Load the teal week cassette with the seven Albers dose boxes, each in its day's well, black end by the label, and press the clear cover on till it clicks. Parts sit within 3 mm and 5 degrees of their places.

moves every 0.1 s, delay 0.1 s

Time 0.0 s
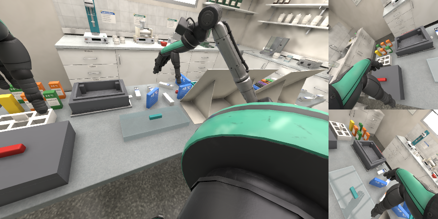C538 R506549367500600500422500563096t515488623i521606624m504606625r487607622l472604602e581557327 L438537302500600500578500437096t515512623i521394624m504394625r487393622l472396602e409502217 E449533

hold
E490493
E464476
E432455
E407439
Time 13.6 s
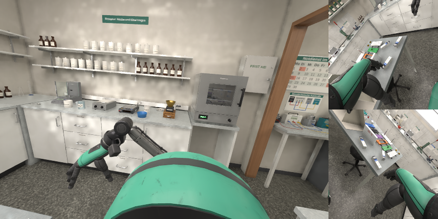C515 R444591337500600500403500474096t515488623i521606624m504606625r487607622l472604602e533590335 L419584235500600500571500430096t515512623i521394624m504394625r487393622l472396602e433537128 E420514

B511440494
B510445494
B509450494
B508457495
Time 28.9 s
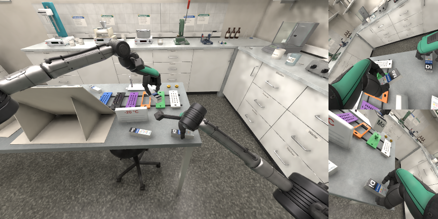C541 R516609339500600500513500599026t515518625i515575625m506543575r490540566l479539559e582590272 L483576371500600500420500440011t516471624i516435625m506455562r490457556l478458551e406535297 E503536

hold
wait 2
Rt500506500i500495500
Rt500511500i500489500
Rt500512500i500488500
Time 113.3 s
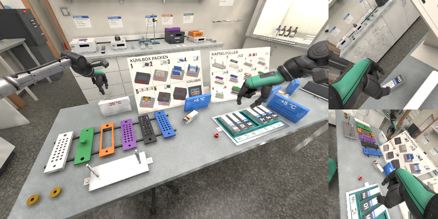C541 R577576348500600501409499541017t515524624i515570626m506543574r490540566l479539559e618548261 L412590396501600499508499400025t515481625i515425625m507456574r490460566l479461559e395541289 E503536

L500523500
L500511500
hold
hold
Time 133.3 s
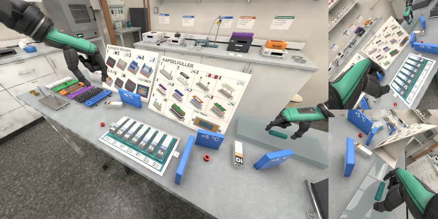C541 R617604333500600500411500546050t515502624i515590626m506543574r490540566l479539559e624548244 L444544337500600500421500438018t515476625i515430626m506457574r490460566l479461560e376531265 E503536

R500502500
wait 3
Rt500505500i500497500
hold
Ri500497500
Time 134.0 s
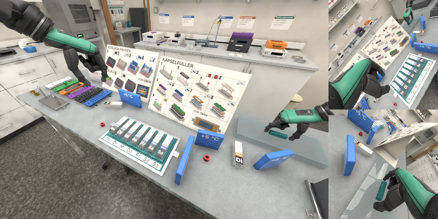C541 R617606333500600500411500546045t515506624i515588626m506543574r490540566l479539559e624549244 L444544337500600500421500438018t515476625i515430626m506457574r490460566l479461560e376531265 E503536

Rt500504500i500497500
Rt500504500i500497500
Rt500504500i500497500
Rt500504500i500496500
Ri500496500
Rt500498500i500496500
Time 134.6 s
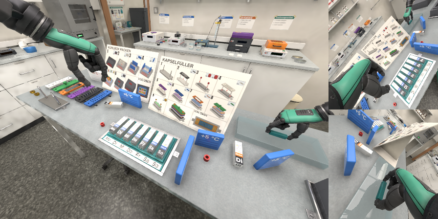C541 R617606333500600500411500546038t515511624i515584626m506543574r490540566l479539559e624549244 L444544337500600500421500438018t515476625i515430626m506457574r490460566l479461560e376531265 E503536

Rt501506500i501494500m500500499
Rt501515499i501486499m500500497r500500497l500500497
Rt501523497i502480497l501500497
R501495499m500500497r500500497
R501486499t501523496i502478496m500500497r500500497l501501498
R501474500m500500497l501500498
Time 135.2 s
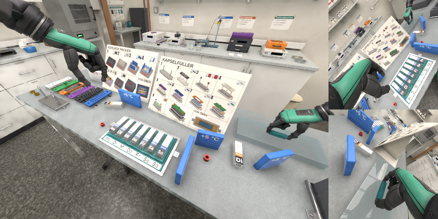C541 R617605333500600500411500546035t515512625i515581626m506543571r490540563l479539557e624548244 L444544337500600500421500438018t515476625i515430626m506457574r490460566l479461560e376531265 E503536

R500464499m500500497r500500497l500500498
R499456496m500500497r500500497l500500498
R497450493
R492450485t502523496m500500497r500501498l500501498
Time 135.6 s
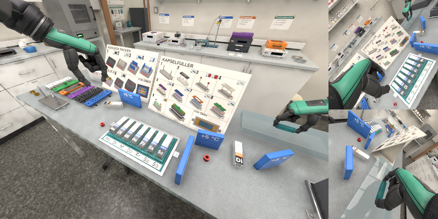C541 R618589332500600500411500546035t515512624i515581626m506543567r490540559l479540554e625544242 L444544337500600500421500438018t515476625i515430626m506457574r490460566l479461560e376531265 E503536

R484454474
R477464463
R471476456m500501498r500501499l500501499
R466488453e494463449
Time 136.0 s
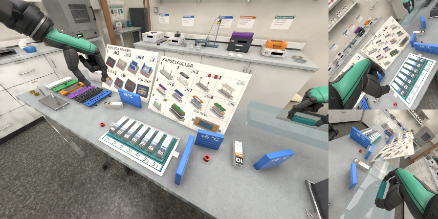C541 R612573323501600500411501546035t515513624i515582625m506543564r490541558l479541552e626536232 L444544337500600500421500438018t515476625i515430626m506457574r490460566l479461560e376531265 E503536

R462495455e490469452
R457498461m500501500r499501499
R451499470
R446500482
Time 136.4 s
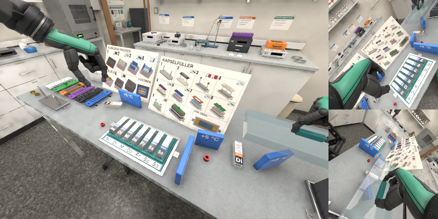C541 R594570303501600500411501546036t515513624i515582625m506545563r490542557l478542551e622521210 L444544337500600500421500438018t515476625i515430626m506457574r490460566l479461560e376531265 E503536

R443500495
R442500507
R442500515
R443501519
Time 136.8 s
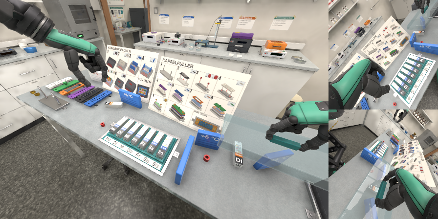C541 R574570301501600500411501546036t515513624i515582625m506545563r490542556l478542551e623522213 L444544337500600500421500438018t515476625i515430626m506457574r490460566l479461560e377531265 E503536

R444501520500500501500
R444500520
R443500521500500500500
R443500521e478547574
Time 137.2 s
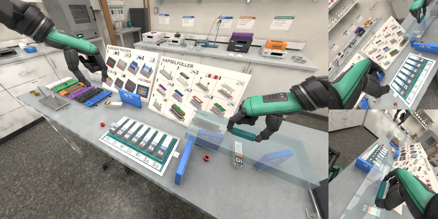C541 R547571309500600500411500546036t515513624i515582625m506545563r490542556l478542551e624546245 L444544337500600500421500438018t515476625i515430626m506457574r490460566l479461560e376531265 E503536

R443500521
R444500520
R444500520
R445500519501499500500
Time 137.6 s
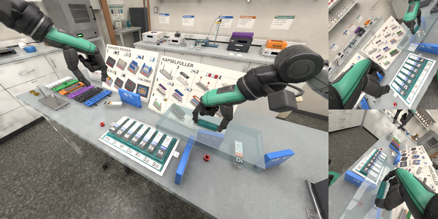C541 R524570318500600499411501546036t515513624i515582625m506545563r490542556l478542551e610557272 L444544337500600500421500438018t515476625i515430626m506457574r490460566l479461560e376531265 E503536

R445500520
R445501520
R445501521
R445503520e455495529
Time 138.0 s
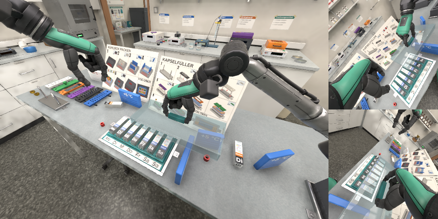C541 R500570325501600499411501546036t515513624i515582625m506545563r490542556l478542551e590558289 L444544337500600500421500438018t515476625i515430626m506457574r490460566l479461560e376531265 E503536

R446508520e456495524
R450517518
R456529516
R466537513
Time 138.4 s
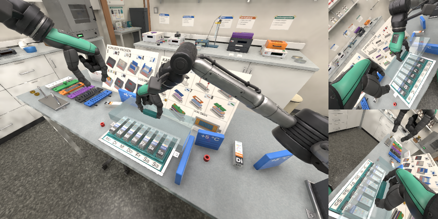C541 R478575333500600499411501546036t515513624i515582625m506545563r490542556l478542551e573558297 L444544337500600500421500438018t515476625i515430626m506457574r490460566l479461560e377531265 E503536

R479540508
R489536504
R496529502
R498518501501500500500
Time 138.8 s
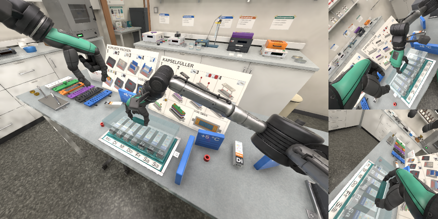C541 R469591336500600499411500546036t515513624i515582625m506545563r490542556l478542551e568564296 L444544337500600500421500438018t515476625i515430626m506457574r490460566l479461560e377531265 E503536

R500508500
hold
hold
hold
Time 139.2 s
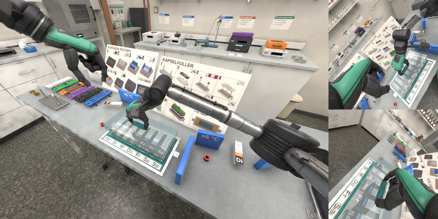C541 R469594336500600500411500546036t515513624i515582625m506545563r490542556l478542551e568565296 L444544337500600500421500438018t515476625i515430626m506457574r490460566l479461560e377531265 E503536

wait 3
R499500498501500500500
R498501496501499501500
R498502496501499501500
R499503497
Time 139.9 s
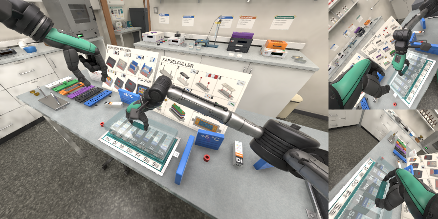C541 R468595335499600501411499545036t515513624i515582625m506545563r490542556l478542551e568566295 L444544337500600500421500438018t515476625i515430626m506457574r490460566l479461560e377531265 E503536

R499507498
R500511499
R500511500
R500509500
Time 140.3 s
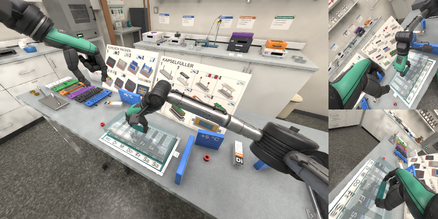C541 R468598334499600501411499545036t515513624i515582625m506545563r490542556l478542551e568568294 L444544337500600500421500438018t515476625i515430626m506457574r490460566l479461560e377531265 E503536

R500508500
R500507499
R500505499
R500504500
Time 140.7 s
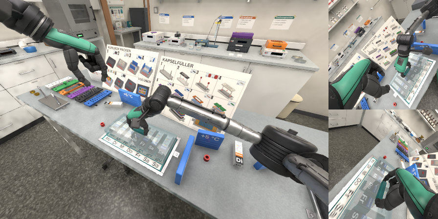C541 R468602334499600501411499545036t515513624i515582625m506545563r490542556l478542551e568569294 L444544337500600500421500438018t515476625i515430626m506457574r490460566l479461560e377531265 E503536

hold
hold
hold
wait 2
R501505499t501532493i503468493r500501500
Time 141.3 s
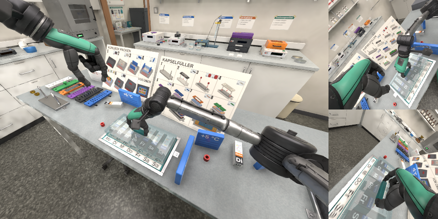C541 R468602335499600501411499545036t515513624i515582625m506545563r490542556l478542551e568569294 L444544337500600500421500438018t515476625i515430626m506457574r490460566l479461560e376531265 E503536

R501509499t502536491i504465491
R501512500t502538490i504463490
R501514500r500501499
R501515500t503537490
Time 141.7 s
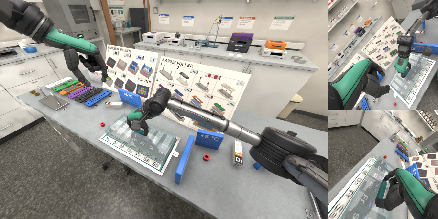C541 R467603335498600502411498545035t515513624i515581625m506545563r490543556l478542551e568570294 L444544337500600500421500438018t515476625i515430626m506457574r490460566l479461560e376531265 E503536

R501516500
R501516500
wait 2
R501515500
R501509500e503500499
R501503500
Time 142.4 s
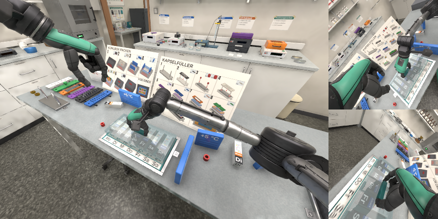C541 R467603335499600502411498545035t514513624i514581625m506545563r490543556l478542551e568570294 L444544337500600500421500438018t515476625i515430626m506457574r490460566l479461560e376531265 E503536

R501498500
R501494500
R501493500
hold
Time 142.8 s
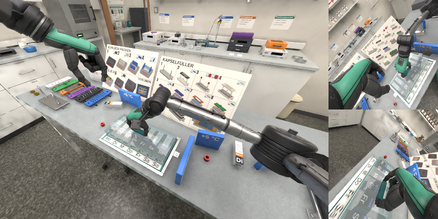C541 R468603334500600501411499545036t515513624i515581625m506545563r490543556l478542551e569569294 L444544337500600500421500438018t515476625i515430626m506457574r490460566l479461560e377531265 E503536

hold
hold
hold
hold
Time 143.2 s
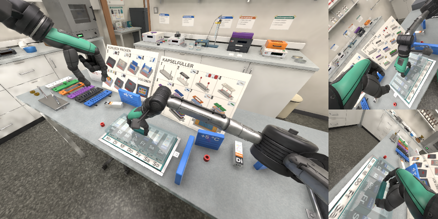C541 R468602334499600501411499545036t515513624i515581625m506545563r490543556l478542551e569569294 L444544337500600500421500438018t515476625i515430626m506457574r490460566l479461560e377531265 E503536

R500500499
R500502499
hold
hold
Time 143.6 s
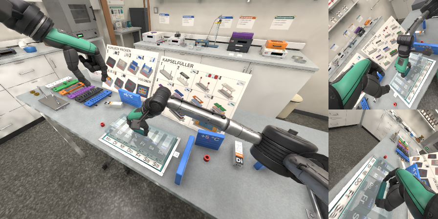C541 R468603334499600501411499545036t515513624i515581625m506545563r490543556l478542551e569569294 L444544337500600500421500438018t515476625i515430626m506457574r490460566l479461560e377531265 E503536

hold
R500499500t501520497i502481497
Rt500501500i500500501
Rt500499500i500501500
Rt500499500i500501500
Rt500499500i500501500
Rt500498500i500502500
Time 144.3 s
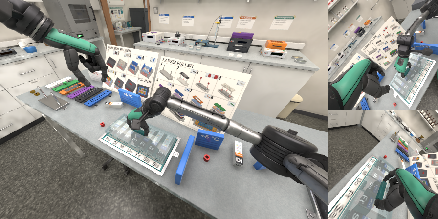C541 R468603335499600501411499545040t515510624i515584626m506545563r490543556l478542551e568569294 L444544337500600500421500438018t515476625i515430626m506457574r490460566l479461560e377531265 E503536

Rt500491500i500508500m500499504r500498504l500499502
Ri500508500m500500506r500499503l501497503
Rt500495500i500504500m500500506r500498507l501498505
Rm500500506r500500504l500499503
R500497500t500501500m500499505r500500504l500500502
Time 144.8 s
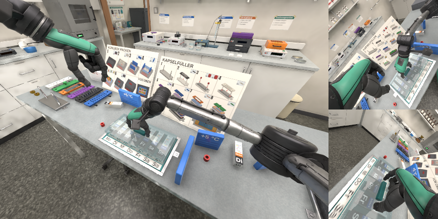C541 R468602335499600501411499545051t515502624i515591626m506545569r490541561l479539555e568569294 L444544337500600500421500438018t515476625i515430626m506457574r490460566l479461560e376531265 E503536

R500492499m500499504r500500502l500500502
R500484499r500500502
R501478498l501500502
R501472495r500499501l501500502
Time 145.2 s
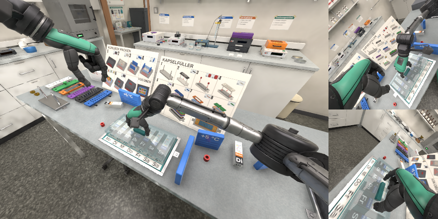C541 R468598334499600502411499545050t515502624i515591626m506544574r490541564l478539558e568567295 L444544337500600500421500438018t515476625i515430626m506457574r490460566l479461560e376531265 E503536

R502467490r500499501
R503465484r500499501l500500501
R505466478499499500500
R506470474
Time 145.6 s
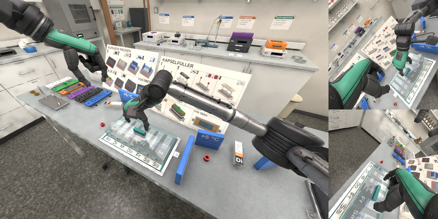C541 R469585329499600502411498545050t515502624i515590626m506544574r490540566l479539560e570562296 L444544337500600500421500438018t515476625i515430626m506457574r490460566l479461560e377531265 E503536

R506474473499500499500e507488502
R505479476
R504484481
R503490487
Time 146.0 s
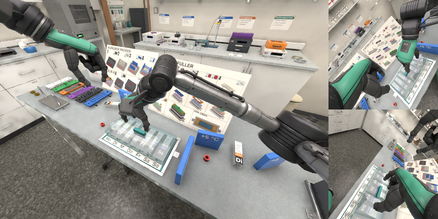C541 R472575319500600501411499545050t515502624i515590626m506544574r490540566l479539560e572559297 L444544337500600500421500438018t515476625i515430626m506457574r490460566l479461560e376531265 E503536

hold
hold
hold
R500499500
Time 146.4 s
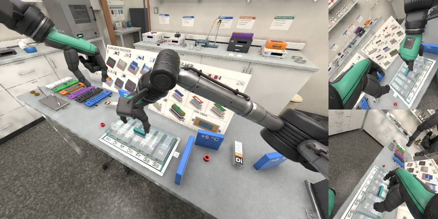C541 R472573317500600501411499545050t515502624i515590626m506544574r490540566l479539560e572558297 L444544337500600500421500438018t515476625i515430626m506457574r490460566l479461560e376531265 E503536

hold
hold
hold
hold
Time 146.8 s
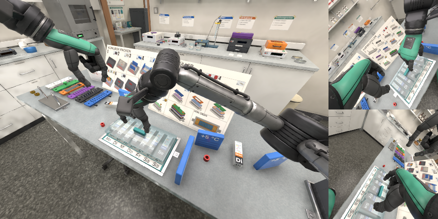C541 R472573317500600501410500545050t515502624i515590626m506544574r490540566l479539560e572558297 L444544337500600500421500438018t515476625i515430626m506457574r490460566l479461560e376531265 E503536

hold
hold
hold
hold
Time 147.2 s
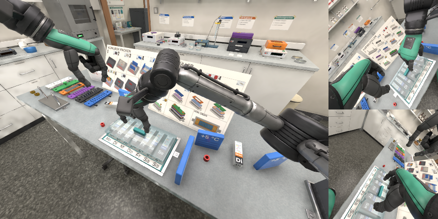C541 R472573317500600501410500545050t515502624i515590626m506544574r490540566l479539560e572558297 L444544337500600500421500438018t515476625i515430626m506457574r490460566l479461560e376531265 E503536

hold
hold
hold
hold
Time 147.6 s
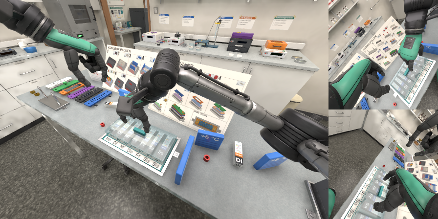C541 R472573317500600501410500545050t515502624i515590626m506544574r490540566l479539560e572558297 L444544337500600500421500438018t515476625i515430626m506457574r490460566l479461560e376531265 E503536

done
